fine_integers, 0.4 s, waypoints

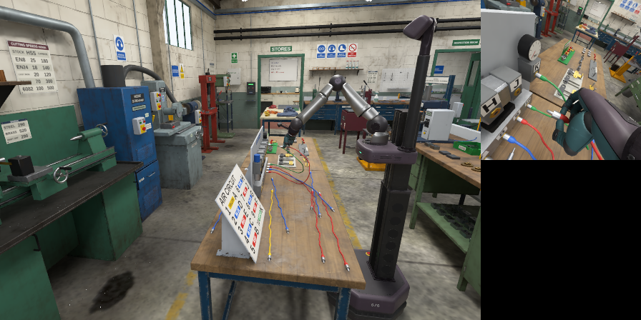R 606 -161 214, 29 1 -96, 3 -100 0, 2, tips 19 35 105, 18 58 108, 7 45 62, -10 43 56, -23 42 51. Base. Camera 596 1656 709, 17 -94 -31, -99 -17 -2
60641,-16077,21356,-31012,-484,-4554,157,1858,3465,10527,1834,5767,10776,663,4476,6243,-999,4319,5578,-2250,4168,5076,0,0,0

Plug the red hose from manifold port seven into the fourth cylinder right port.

66662,-17369,20239,-31155,38,-4537,53,1858,4265,10227,1961,4842,10243,661,4473,6252,-1044,4295,5501,-2221,4162,5084,14,9,1
